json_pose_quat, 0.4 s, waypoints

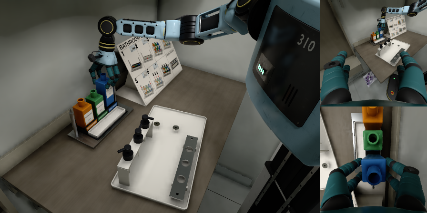R 521 -430 1017, 14 21 -97, 85 -53 1, 44, tips 19 -30 131, 19 31 131, -19 31 131, -19 -30 131. L 326 283 1238, 37 -85 -37, -93 -37 -8, 112, tips 19 66 131, 19 -66 131, -19 -66 131, -19 66 131. Base. Camera 374 332 1506, -9 -77 -63, -100 7 5
{"right": {"position": [0.521, -0.430, 1.017], "rotation": [0.057, -0.867, -0.482, -0.112], "gripper": 0.044, "thumb": [0.019, -0.030, 0.131], "index": [0.019, 0.031, 0.131], "middle": [-0.019, 0.031, 0.131], "ring": [-0.019, -0.030, 0.131]}, "left": {"position": [0.326, 0.283, 1.238], "rotation": [0.288, 0.672, -0.481, 0.484], "gripper": 0.112, "thumb": [0.019, 0.066, 0.131], "index": [0.019, -0.066, 0.131], "middle": [-0.019, -0.066, 0.131], "ring": [-0.019, 0.066, 0.131]}, "base": [0.000, 0.000, 0.000]}

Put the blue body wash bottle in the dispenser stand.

{"right": {"position": [0.521, -0.430, 1.005], "gripper": 0.029, "thumb": [0.019, -0.015, 0.127], "index": [0.019, 0.006, 0.124], "middle": [-0.019, 0.006, 0.124], "ring": [-0.019, -0.005, 0.124]}}
